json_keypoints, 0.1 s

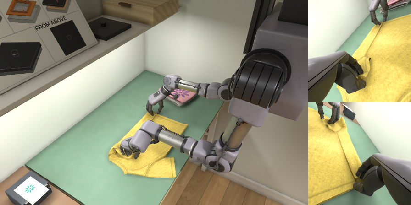R 552 -154 21, 1 1 -100, 71 71 2, 18, tips 15 31 124, 22 63 125, 5 63 125, -12 63 122, -32 64 110. L 479 165 21, 1 -1 -100, -87 49 -2, 19, tips 15 -30 125, 22 -64 125, 5 -64 125, -12 -64 122, -32 -65 109. Base. Camera -2 786 938, 41 -68 -61, -85 -52 1
{"right": {"points": [550.6, -154.8, 140.7, 538.9, -166.8, 20.4, 565.5, -140.2, 21.0], "thumb": [15.4, 30.6, 124.1], "index": [21.9, 63.2, 125.5], "middle": [5.0, 63.3, 125.5], "ring": [-12.2, 63.3, 121.5], "little": [-31.6, 63.8, 109.6]}, "left": {"points": [477.7, 166.0, 140.6, 462.1, 174.6, 20.3, 496.4, 155.3, 20.9], "thumb": [15.0, -29.8, 124.6], "index": [22.0, -64.2, 125.4], "middle": [5.0, -64.1, 125.4], "ring": [-12.3, -64.4, 121.6], "little": [-31.8, -65.0, 109.3]}, "base": [0.0, 0.0, 0.000]}

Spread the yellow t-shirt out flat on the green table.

{"right": {"points": [549.3, -156.3, 140.7, 535.7, -170.1, 20.3, 566.1, -139.8, 21.1], "thumb": [15.4, 26.7, 124.1], "index": [21.9, 67.2, 125.5], "middle": [5.0, 67.2, 125.5], "ring": [-12.2, 67.3, 121.5], "little": [-32.6, 68.8, 109.6]}, "left": {"points": [475.6, 166.6, 140.6, 457.7, 176.4, 20.3, 496.4, 154.7, 20.9], "thumb": [15.0, -25.8, 124.6], "index": [22.0, -68.2, 125.4], "middle": [5.0, -68.1, 125.4], "ring": [-12.3, -68.4, 121.6], "little": [-32.8, -69.0, 109.3]}, "base": [0.2, 0.0, 0.000]}
